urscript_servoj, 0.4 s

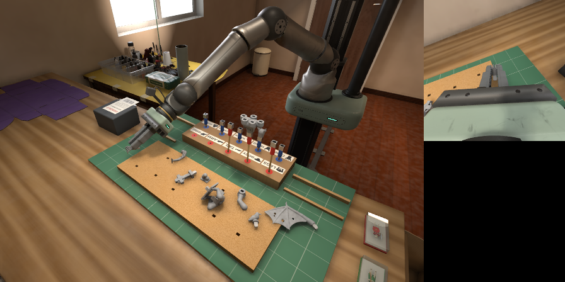R joints 27 57 -1 69 -49 -12 -130, 809 -359 66, 84 -27 -47, -35 -93 -10, 12. Torso joints 449. Base. Camera 1122 138 491, -66 -44 -61, -56 83 0
servoj([0.4655, 1.0017, -0.0189, 1.1984, -0.8482, -0.2115, -2.2616])
rq_move(227)
set_torso([0.449])
set_base([0.000, 0.000, 0.0000])

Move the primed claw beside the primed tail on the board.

servoj([0.6932, 0.9738, 0.2230, 1.2944, -1.3636, -0.4132, -2.1230])
rq_move(232)
set_base([0.000, 0.000, -0.0003])
